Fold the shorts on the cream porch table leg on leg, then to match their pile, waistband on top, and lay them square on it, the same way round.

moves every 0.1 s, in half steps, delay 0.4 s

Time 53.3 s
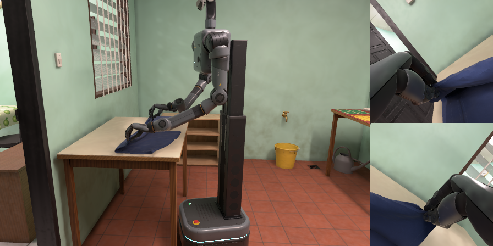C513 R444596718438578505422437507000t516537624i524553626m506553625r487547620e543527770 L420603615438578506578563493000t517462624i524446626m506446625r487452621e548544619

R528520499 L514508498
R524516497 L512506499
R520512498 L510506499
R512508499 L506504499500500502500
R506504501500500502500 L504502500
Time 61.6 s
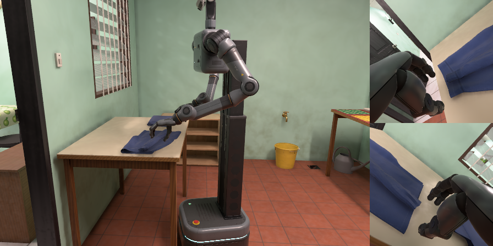C513 R495599724466594502406466508052t517513624i527581625m506581624r484581622e562504781 L462598604466594503593535492052t517488623i527419625m506419624r484419621e584529596

R491498493500500498500t500493500i501507500m500507501r499507499 L495500509t500507500i501493500m500493500r499493500
R482500488500502496500t500487500i501512500m500512500r499512500 L490500515500502496500t500513500i501488500m500488500r499488500
R476500483499502494500t500483500i501516500m500516500r499514500 L485500524499502494500t500517500i502484500m500484500r499485500
R469500476499504492500t500482499i501514500m500518500r499514500 L480500531499502492500t500517499i501486500m500482500r499486500
R462500470499504492500t500486498i501511499m500515500r499514500 L478502537499504492500t500514498i501489499m500485500r499486500
R458502467499504490500i501508498 L475502541499506490500i501493499
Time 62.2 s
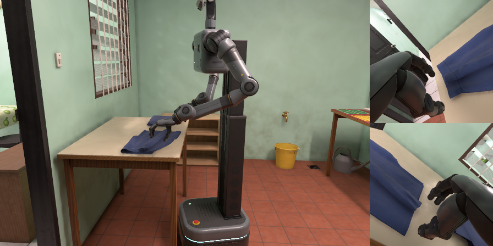C513 R493599722468595502406468509064t517507624i527587625m506587625r484587621e562505780 L461598606467594503594533491064t517493623i527413625m506413624r484413621e582530595

R455504465499504488500r499506500 L473504544499506488500i501495499r499494500
R453504463497506488500 L471506546499506488500t500502500
R453506463496506486500 L471508546498506486500
R455510465498506486500e474546467 L473508546498506486500
R458512467498506486500e470546467 L475510543496506486500
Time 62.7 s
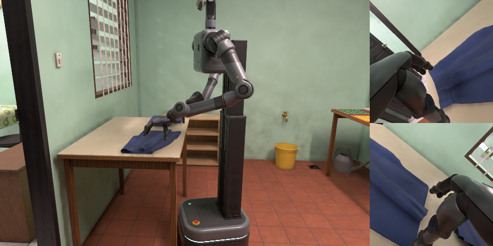C513 R483600714476597502404476513096t517487622i529603625m506607625r482606621e562514773 L455599616476597503596524487096t517512622i529395624m506393624r482394621e574534593

R464512472498506484500e472540467 L479514539498506484500
R471514475498506484500e474534469 L482514534498508484500
R477516479498506486500e474530471 L485516528498506486500
R482520482499506488500 L491518523499504488500
R486528486499504492500 L492524519499504490500e470506502
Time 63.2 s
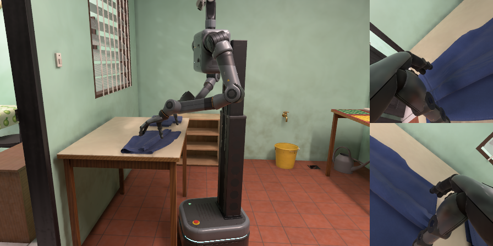C513 R471603705490599501402490519096t517487622i529603625m506607625r482607621e555527764 L449602627489599502598511481096t517513622i529395624m506393624r482393621e561539593

R489536489499502494500 L494532517499504494500e474504505
R491538491497500494500 L497536512499502494500e479506509
R493538493497500494500 L497536510e483506512
R495534495 L499532508498500496500
R500528496500502498500 L500526504
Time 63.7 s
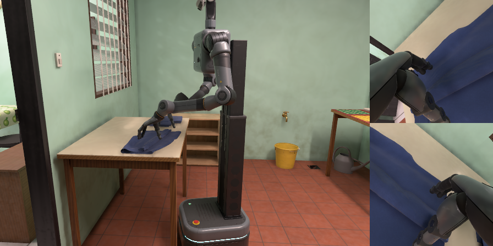C513 R467610701500600500403500523096t517487622i529603625m506607625r482607621e549533757 L446608634500600500597500476096t517513622i529395624m506393624r482393621e551541593

R500520498500502498500 L500516502500500498500
R500510498 L500510500
R500504500 L500504500
hold
hold
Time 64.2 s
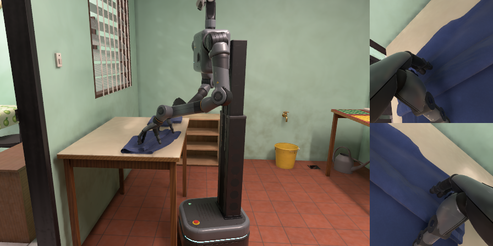C513 R466618699503600499403503524096t517487622i529603625m506607625r482607621e546536754 L446616635503600499597497476096t517513622i529395624m506393624r482393621e547542596

L500500500
hold
R504500500 L502500500
R506500499 L506500499
R512500497 L512500497
R518500496 L518500496
R524500495 L524498495
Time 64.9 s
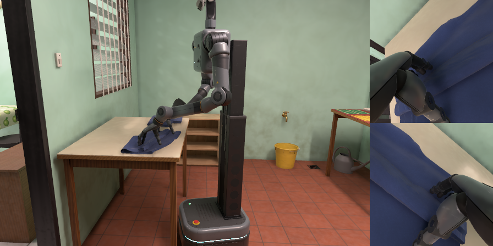C513 R466619699503600499403504524096t517487622i529603625m506607625r482607621e546536754 L446617635503600499597497476096t517513622i529395624m506393624r482393621e547542596

R527500493 L525498493
R531500492 L529500492
R533500492 L531500492
R533502492 L533500492
R533500492e513494504 L531500492
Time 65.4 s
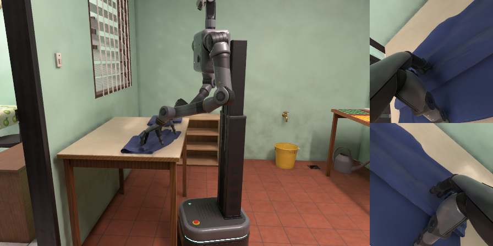C513 R471619698503600499403503524096t517487622i529603625m506607625r482607621e549535754 L451616634503600499597497476096t517513622i529395624m506393624r482393621e552541595

R531500492 L529500492
R527502493 L527500493
R523500493 L524500495
R522500495 L520500496
R516500496 L514502496
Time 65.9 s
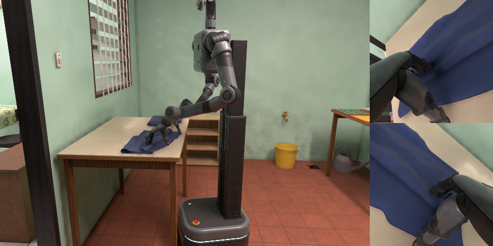C513 R481619696503600499403503524096t517487622i529603624m506607625r482607621e554533754 L460616632503600499597497476096t517513622i529395624m506392624r482393621e560539594

R508502499 L508500499
L504500500
R500500500
hold
hold
